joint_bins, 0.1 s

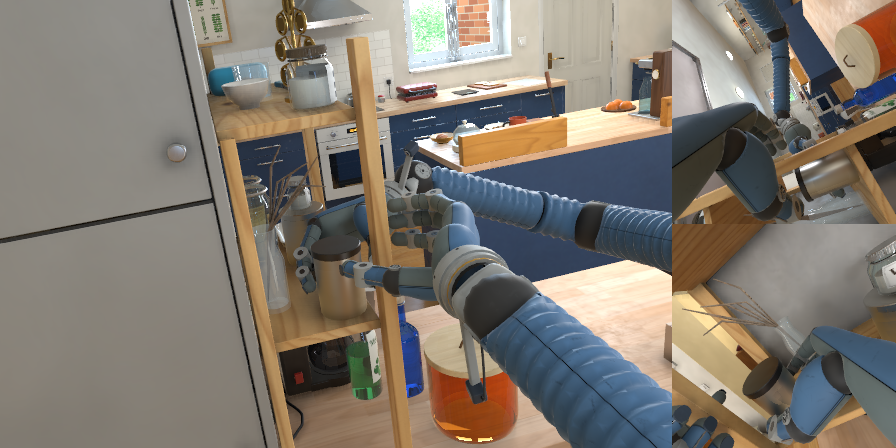R joints -28 75 -128 98 -58 -55 35, 600 -592 55, 30 88 -38, 95 -33 -1, 51, tips 27 21 198, 26 127 200, 11 70 119, -18 65 106. L joints 99 -4 92 85 131 3 64, 547 -503 128, 58 -81 -8, 81 59 -8, 99, tips 27 -13 198, 37 -137 200, 7 -139 200, -22 -139 194. Torso joints 303. Camera 761 302 480, -17 -92 -34, -96 23 -13

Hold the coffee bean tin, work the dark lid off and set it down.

128 128 128 128 128 128 128 78 128 127 128 128 127 128 128 128 128 128 128 128 124 122 132 117 137 134 114 168 128 128 128 128 128 128 128 128 128 128 128 128 128
